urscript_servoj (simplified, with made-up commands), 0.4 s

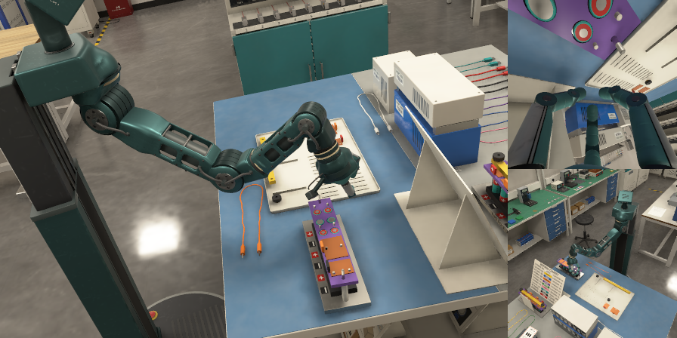R joints 33 51 80 -5 -109 -110, 594 -247 130, 40 39 -83, 5 89 44, 25, tips 0 -20 152, 18 10 152, -18 10 152. Torso joints 582. Base. Camera 202 -1139 880, 15 81 -57, 94 -29 -18
servoj([0.5694, 0.8859, 1.4036, -0.0934, -1.9014, -1.9175])
rq_move(212)
set_thumb([0.000, -0.020, 0.152])
set_index([0.018, 0.010, 0.152])
set_middle([-0.018, 0.010, 0.152])
set_torso([0.582])
set_base([0.000, 0.000, 0.0000])

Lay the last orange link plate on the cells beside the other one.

servoj([0.4541, 0.8868, 1.3454, -0.0716, -1.9143, -1.4149])
set_thumb([0.000, -0.021, 0.152])
set_index([0.017, 0.010, 0.152])
set_middle([-0.017, 0.010, 0.152])
set_base([0.000, 0.000, -0.0001])
